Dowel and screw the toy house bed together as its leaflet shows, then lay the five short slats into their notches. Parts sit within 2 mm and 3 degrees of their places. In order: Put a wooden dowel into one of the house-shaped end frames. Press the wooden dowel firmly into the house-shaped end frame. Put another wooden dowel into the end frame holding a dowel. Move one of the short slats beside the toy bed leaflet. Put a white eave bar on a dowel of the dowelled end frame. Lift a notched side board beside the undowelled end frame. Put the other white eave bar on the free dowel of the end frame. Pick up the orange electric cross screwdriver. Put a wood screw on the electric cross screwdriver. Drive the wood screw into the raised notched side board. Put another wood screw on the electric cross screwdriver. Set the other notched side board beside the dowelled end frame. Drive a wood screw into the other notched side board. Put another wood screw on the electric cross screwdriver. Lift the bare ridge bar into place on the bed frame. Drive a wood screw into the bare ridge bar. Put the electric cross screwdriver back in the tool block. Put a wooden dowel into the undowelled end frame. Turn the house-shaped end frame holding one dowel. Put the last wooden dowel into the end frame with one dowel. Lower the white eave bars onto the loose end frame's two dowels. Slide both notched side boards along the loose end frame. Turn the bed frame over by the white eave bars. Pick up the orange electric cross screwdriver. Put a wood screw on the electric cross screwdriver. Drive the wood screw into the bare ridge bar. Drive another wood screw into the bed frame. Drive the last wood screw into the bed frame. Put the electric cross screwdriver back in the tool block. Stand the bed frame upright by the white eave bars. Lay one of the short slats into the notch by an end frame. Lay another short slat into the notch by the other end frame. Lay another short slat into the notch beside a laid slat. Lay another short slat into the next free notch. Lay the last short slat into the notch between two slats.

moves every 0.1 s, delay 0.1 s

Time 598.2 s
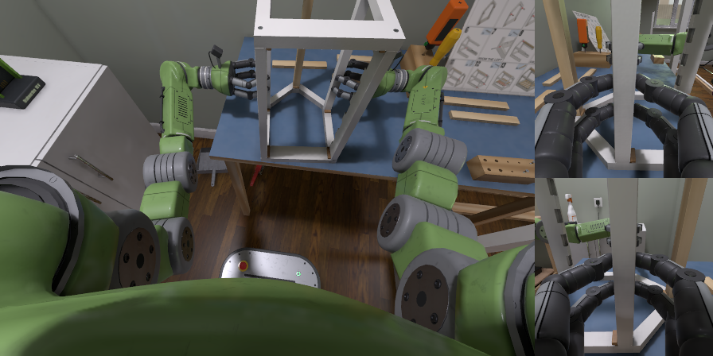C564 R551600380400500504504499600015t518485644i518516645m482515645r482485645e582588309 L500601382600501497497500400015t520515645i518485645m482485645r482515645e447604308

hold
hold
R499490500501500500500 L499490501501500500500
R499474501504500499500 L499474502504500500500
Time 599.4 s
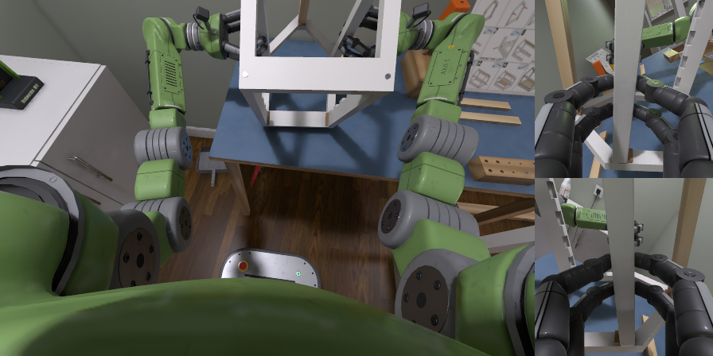C564 R549572384400504506503447584015t518484645i518515645m482516645r482485645e581581309 L498575388600497494497552415015t519516645i518485645m482484645r482515645e445593316

R496484503523500498500 L497486507523501498500
R496490502523501497500 L497490507523500498500
R496492501523501497500 L497491506522500497500
R495491500523500498500 L497490505522500497500
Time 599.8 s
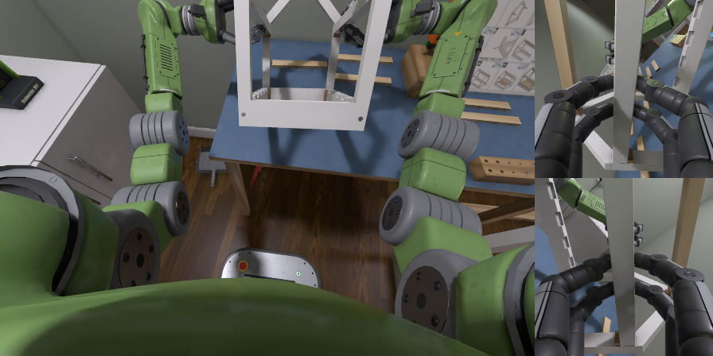C564 R548565386401506510500417556015t518484645i518515645m482515645r482485645e581580310 L497569392599495491499582443015t519516645i518485645m482484645r482515645e444587323

R495489499523500498500 L497488503523500498500
R495489498523500498500 L497487502523500498500
R495489497523499498500t501537476i500453463 L497486501523500498500
R495489497523499498500 L497486500523500498500
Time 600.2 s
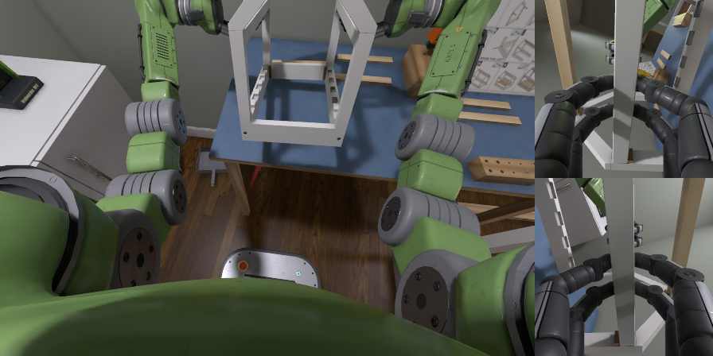C564 R546561387401506512498404527015t518484645i518515645m482515645r482485645e580581310 L496565394599495488502596472015t519516645i518485645m482485645r482515645e444584326

R495488496523500498500 L497486499523500497500
R495489495523500498500 L496486498523500497500
R495489494524499498500 L496485496523499498500
R495489494524499497500 L496485495523499498500
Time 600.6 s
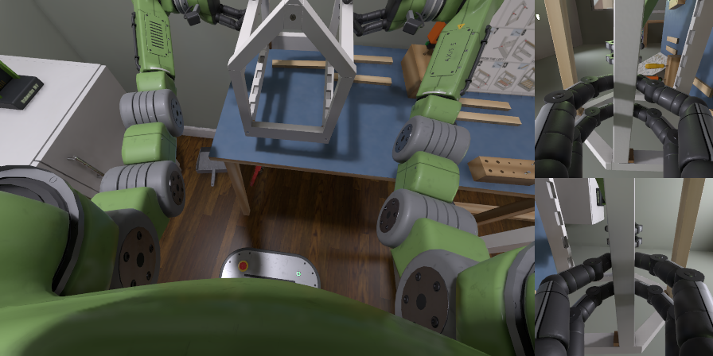C564 R544557386401505514493401486015t518484645i518515645m482515645r482485645e579583310 L494558395599496486506599513015t519516645i518485645m482485645r482515645e442580329

R494489493523499497500 L496486494524500497500
R494490492523499498500 L496486493524500497500
R495491491524499498500 L496487491524500498500
R495491490524499497500 L496487490524500498500
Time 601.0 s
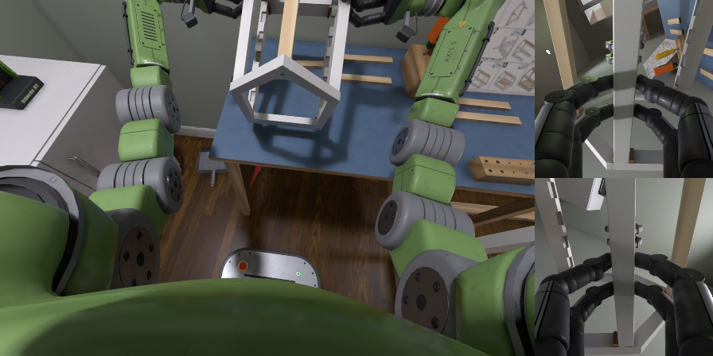C564 R542553384401503515490411455015t519485645i518515645m482515645r482485645e579585309 L492554393599497485509589544015t519516645i518485645m482485645r482515645e441579329

R494493489524499497500 L496489489524500497500
R494496489524499497500 L495493488524500497500
R494501489524499497500 L495498487524499497500
R494506488524498497500 L495503486524499497500
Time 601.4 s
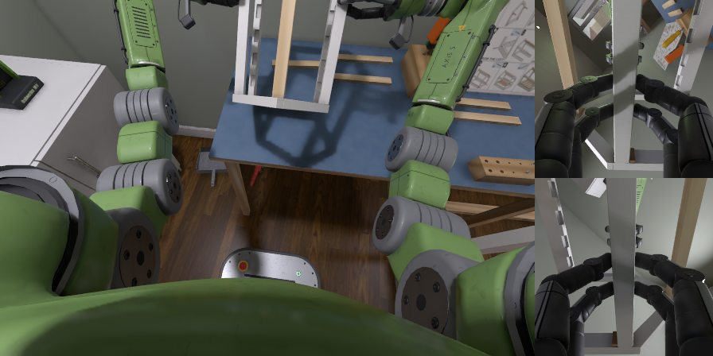C564 R540551380401502516487434426015t519485645i518515645m482515645r482484645e578588308 L490550389599499484512568573015t519515644i518485645m482485645r482515645e440580328

R494512488524498497500 L495509486524500497500
R494517488524499497500 L495514485524500497500
R494522487524499497500 L495520485524500497500
R494525487523498496500 L495524485524500497500
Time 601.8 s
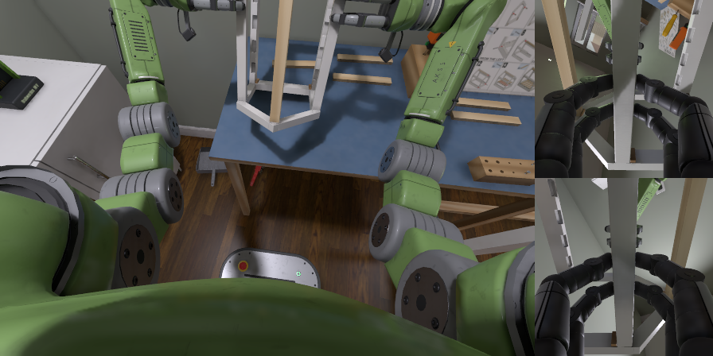C564 R537557375401500515486468406015t519485644i518515645m482515645r482484645e576598303 L487555383599500486514533593015t519515644i518485645m482485645r482516645e439591323

R495525489521498496500 L496525486521500497500
R496524490518499497500i500451462m500451461 L496524488517500498500
R497522493512499498500 L498521492512500499500
R499517496507499499500 L499517495507500499500
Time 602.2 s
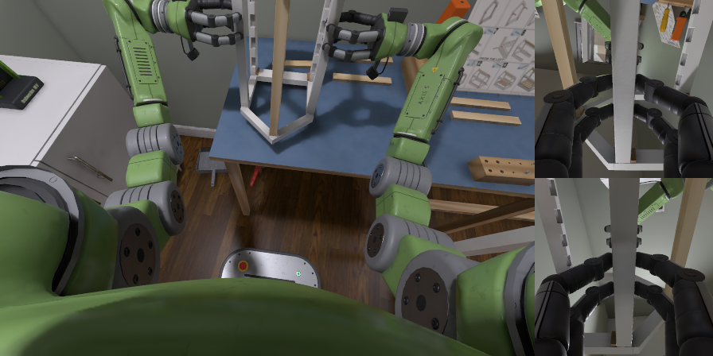C564 R535568371401500514486496401015t519485644i518516645m482515645r482484645e574606299 L485566379599501486514506599015t519515644i518485645m482485645r482516645e439599318

R500508497 L500509497
hold
R500498498 Li499549461m499548461r499450459
hold
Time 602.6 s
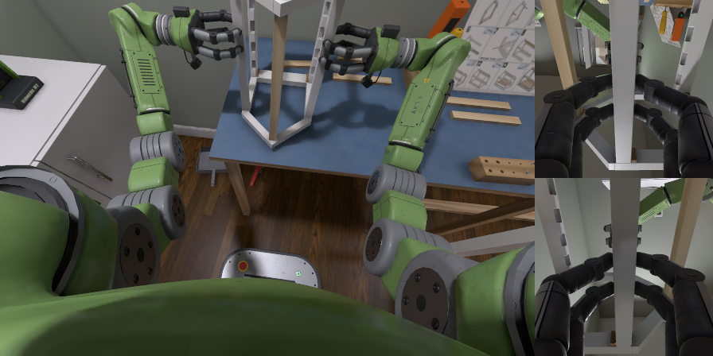C564 R535572371401500513487499401015t519485644i518516645m482515645r482484645e573607298 L485570378599500486514502599015t519515644i518484645m482485645r482516645e439601317

R500499498501500499500
hold
L500497498
L501496497
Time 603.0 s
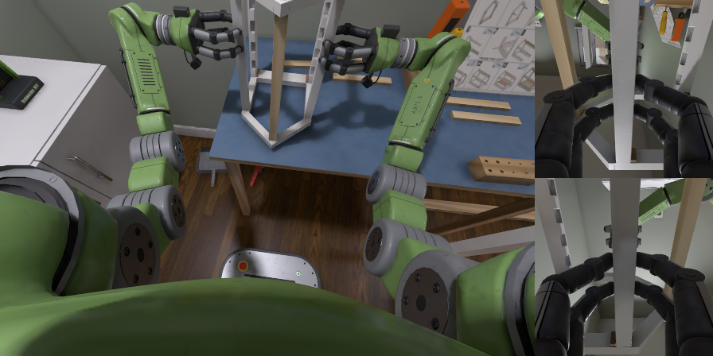C564 R535572371401500513487499401015t519485644i518516645m482515645r482484645e573607298 L485570378599501486514503599015t519515644i518484645m482485645r482516645e439601318

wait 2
L500498498
R499498499
R499499498502500498500i500451461 L500500498502500499500
R499502498503500497500 L500504497503500498500
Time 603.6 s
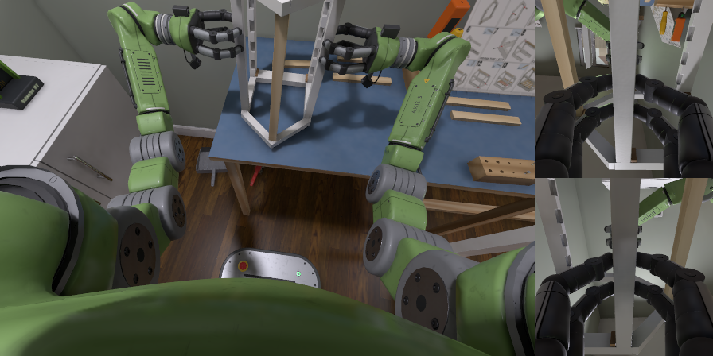C564 R535572371401500513487500401015t519485644i518516645m482515645r482484645e573607298 L485570378599501486514502599015t519515644i518484645m482485645r482516645e439601317

R499505498504500497500 L500507497504500498500
R499505498504500497500 L500507498504500498500
R499504498 L500505498503501498500
R499501498 L500502498
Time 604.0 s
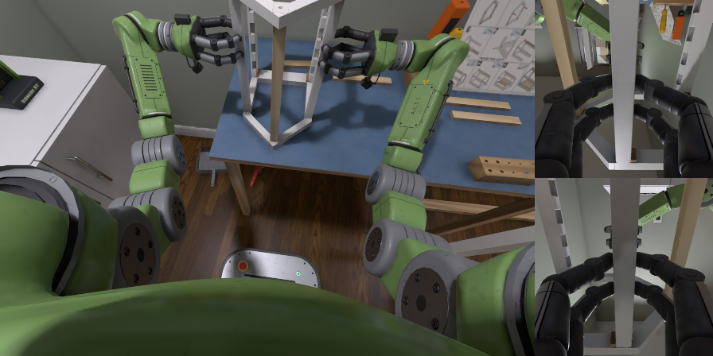C564 R535574371401502513487503401015t519486644i518516645m482515645r482484645e573608298 L485573378599499486514499599015t519515644i518484645m482485645r482515645e439603316

hold
hold
R499500499 L500500498
R499502499 L500501498
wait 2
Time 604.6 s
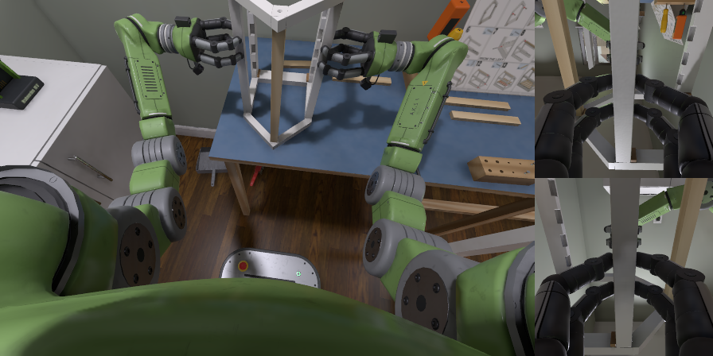C564 R535575371401502513487504401015t519485644i518516645m482515645r482484645e573608298 L484574378599498486514498599015t519515644i518484645m482485645r482516645e439603317

R500498499500500500500 L500499499499500500500
hold
Lt500465477i499549461m499549460r499450459
L500499498501500500500
L500498498499500500500
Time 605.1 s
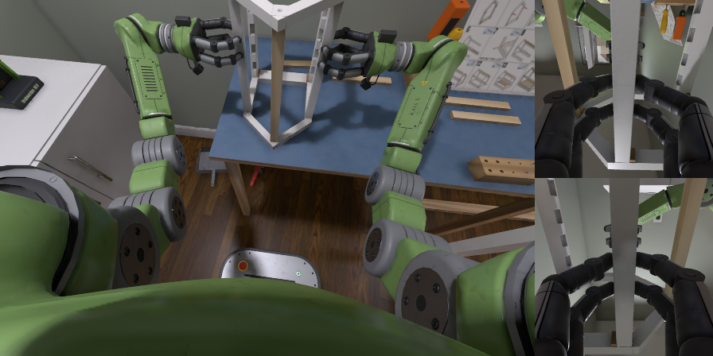C564 R535575371401502513487503401015t519485644i518516645m482515645r482485645e573608298 L485574378599498486514499599015t520515644i518485645m482485645r482515645e439603317

L500498499499500500500
R500498498500500500500
L500499498
hold
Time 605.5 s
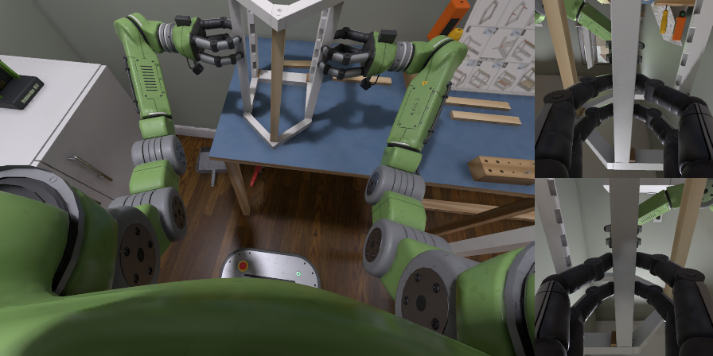C564 R535575371401501513487502401015t519485644i518516645m482515645r482485645e573608298 L485574378599498486514500599015t520515644i518485645m482485645r482515645e439603317

L500498499
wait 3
R500499498500500500500t500523488i500465480m500466481r500535480 L500499498t499477488i499534480m499534480r499465479
Rt500504498i500493498m500493498r500507498 Lt500496499i500507498m500507498r500493498
Rt500499500i500500501m500500501r500500501 Lt500501500i500500501m500500501r500500501
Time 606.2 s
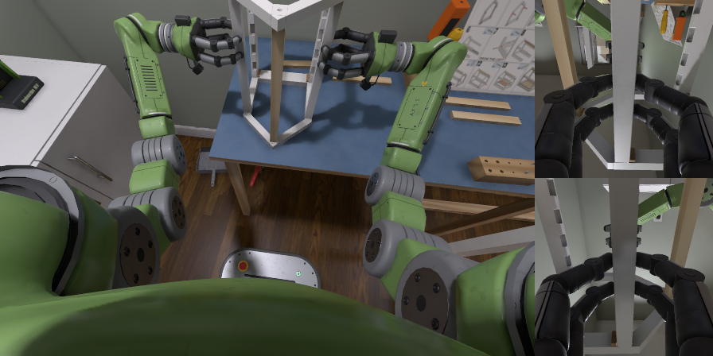C564 R535575371401501513487502401015t519485644i518516645m482515645r482485645e573608297 L484574378599498486514500599015t520515644i518485645m482485645r482515645e439603317

R500499499t500499500i500501500m500501500r500499500 Lt500501500i500499500m500499500r500501500
Rt500499500i500501500m500501500r500499500 Lt500501500i500499500m500499500r500501500
Rt500499499i500502499m500501499r500499499 Lt500502499i500499499m500499499r500501499
Rt500492501i500508500m500509500r500492500 Lt500508501i500491500m500491500r500509500
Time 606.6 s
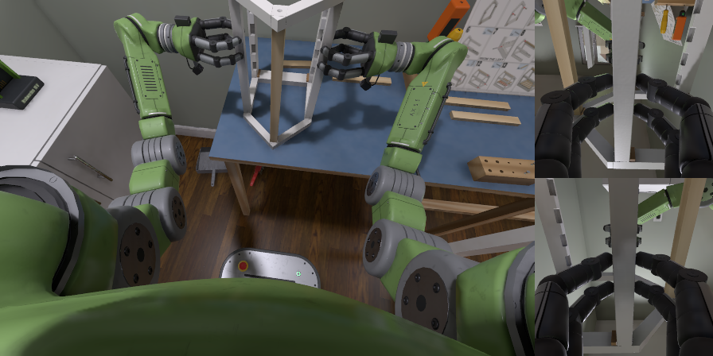C564 R535575371401501513487502401021t519482645i518519646m482518646r482481646e573608298 L484574378599498486514500599020t520518645i518482646m482482646r482518646e439603317

Rt500489501i500510500m500511500r500489500 Lt499511501i500489500m500489500r500511500
Rt500492502i500508501m500509501r500491501 Lt499508502i500491501m500491501
Rr500496501 Lt499503501r500504500
Li500499500
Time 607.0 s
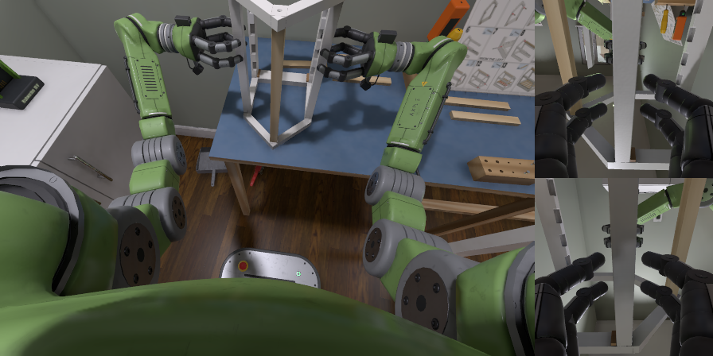C564 R535575371401501513487502401040t519472647i518528647m482528647r482472647e573608298 L484574378599498486514500599040t519528646i518472646m482472647r482529646e439603317

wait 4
R500499499502500498500
R501499500
hold
R500500499
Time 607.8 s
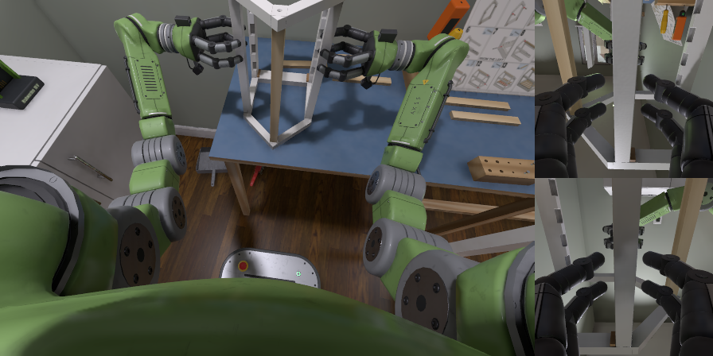C564 R535575371401503513487504401040t519472647i518528647m482528647r482472647e573608298 L484574378599498486514500599040t519528646i518472646m482472647r482529646e439603317

hold
R501500498 L499499499501500500500
R511501497 L489501500504500499500
R524502496501500499500 L475503502
R530500495504501495500 L464503503501493500500
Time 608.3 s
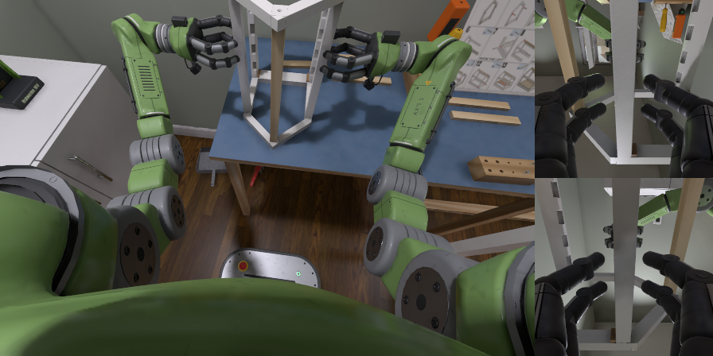C564 R539575371401503513487504401040t519473647i518528647m482528647r482472647e574608298 L481574378599498486514497599040t519528646i518472646m482472647r482529646e438603317

R530498495509502490500 L460501504500485500500
R524497494514503484500 L462502503500478500500
R518497495517504480500 L466503504500472500500
R514498496518504478500 L467505506500470499500
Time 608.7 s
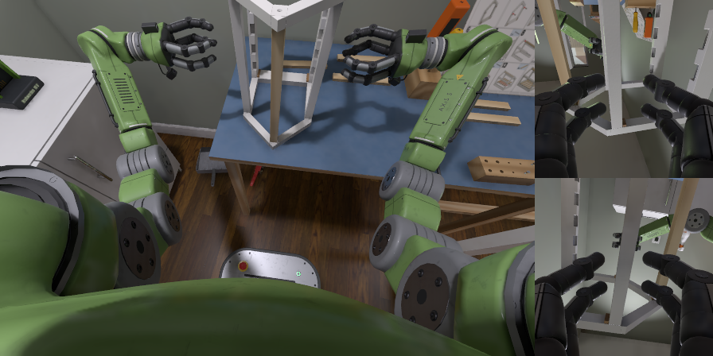C564 R550576369404518519485522404040t519473647i518528647m482528647r482472647e580604298 L465576381599498511489497599040t519528646i518472646m482472647r482528646e430606311

R513499496518504477500 L465507509500470499500
R513500496518504478500 L462509512500472499500
R514500495518504478500 L460510513500475499500
R515501494518504478500 L463509512499479499500
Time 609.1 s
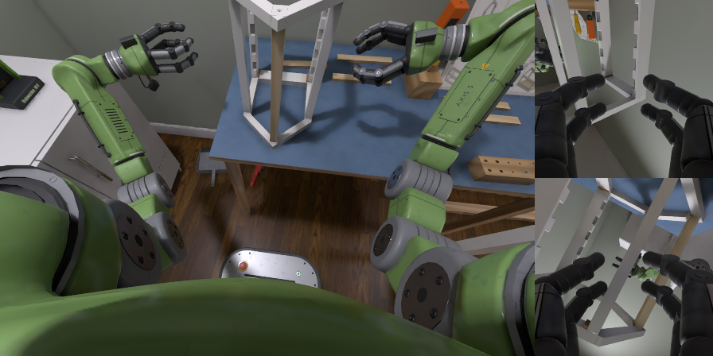C564 R556576368415542533492551414040t519473647i518528647m482528647r482472647e582602298 L448579387586497551449497586040t519528646i518472646m482472647r482528646e429616298

R515502494518504478500 L468507510499484500500
R517503494518503478500 L481504506500491500500
R518504493518503478500 L493501502
R520504493517504479500
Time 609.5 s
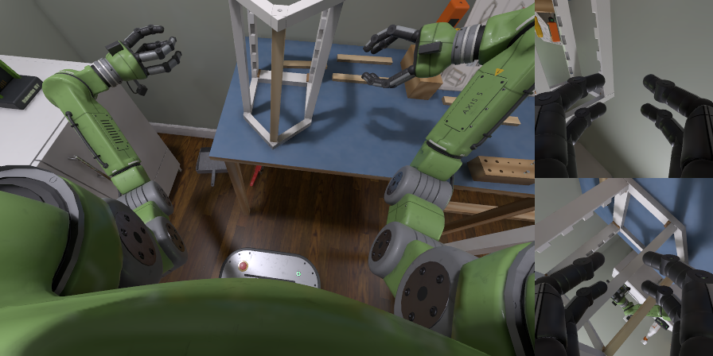C564 R564578366434556551509573432040t519473647i518528647m482528647r482472647e582604295 L437582392574497567433498574040t519528646i518472646m482472647r482528646e428619293

R521504493516504481500
R520504493514503484500
R518504494511502486500
R513503496506501491500
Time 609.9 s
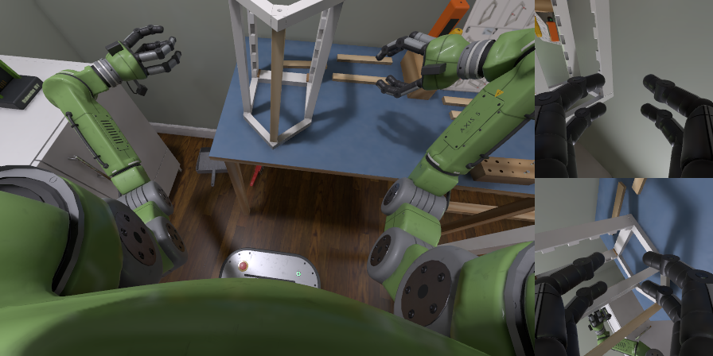C564 R573580364453557567527582449040t519473647i518528647m482528647r482472647e582610290 L437582392574497567433498574040t519528646i518472646m482472647r482528646e428619293

R505501498502501497500
hold
hold
hold
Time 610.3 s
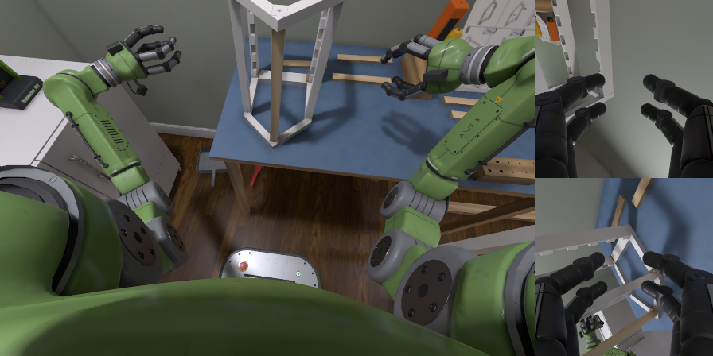C564 R576581364457557570530582451040t519473647i518528647m482528647r482472647e583612288 L437582392574497567433498574040t519528646i518472646m482472647r482528646e428619293

R500497499 L500497499
R500492499e501493502 L500492499e500493500
R500486499e500487501 L500486499e501486500
R500481499e500482500 L500481498e501481500
R500477498e501478501 L500477498e500479501
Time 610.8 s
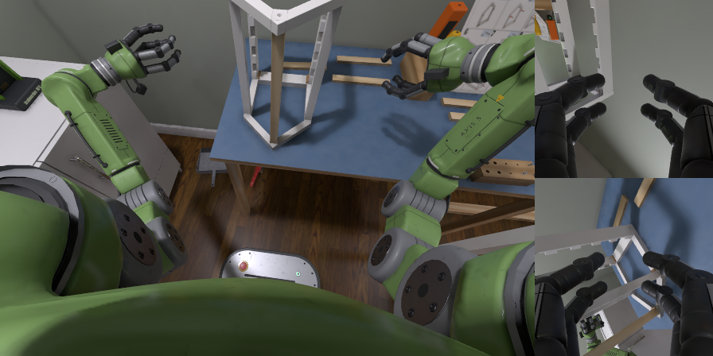C564 R576580364457557570530582451040t519473647i518528647m482528647r482472647e583610289 L437581392574497567433498574040t519528646i518472646m482472647r482528646e428618293

R500474498e501476503 L501474499e499478502
R500476499e501477502 L501476500e500479502
R500479499e500479501 L500479499e500480501
R500479499e500480500 L500480499e500480500
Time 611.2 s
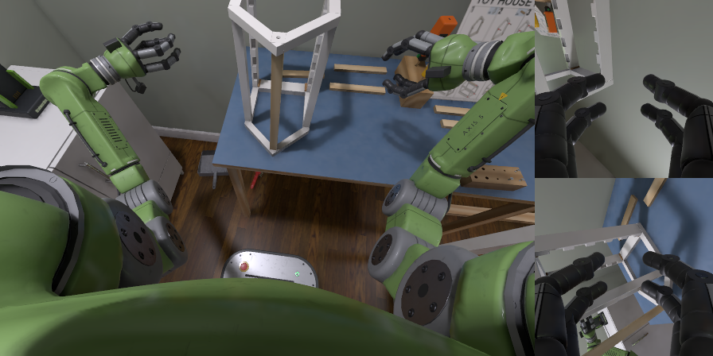C564 R576579364457558569530582451040t519473647i518528647m482528647r482472647e583609290 L437580392574497567433498574040t519528646i518472646m482472647r482528646e428617293

R500478499e500479501 L500479499e500479500
R501478499e500479501 L500478499e500479500
R501480499e500480500 L500479499e500480500
R500480499e500480500 L500479499e500480500
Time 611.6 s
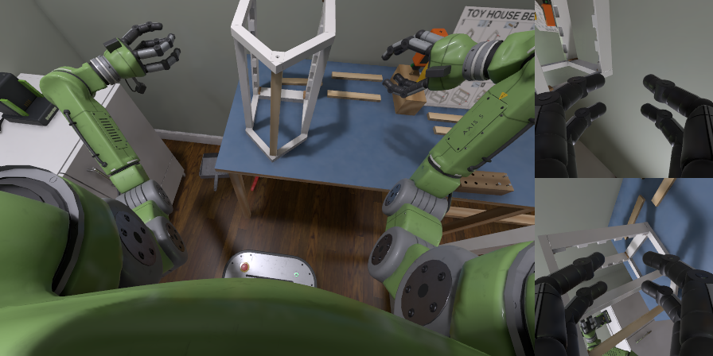C564 R576579364457558569530582451040t519473647i518528647m482528647r482472647e583609290 L437580392574497567433498574040t519528646i518472646m482472647r482528646e428617293

R500479498e500480500 L500479499e500480500
R500478498e500479501 L500479498e500479500
R500479499e500480500 L500479498e500479500
R500479499e500479501 L500478499e500479501
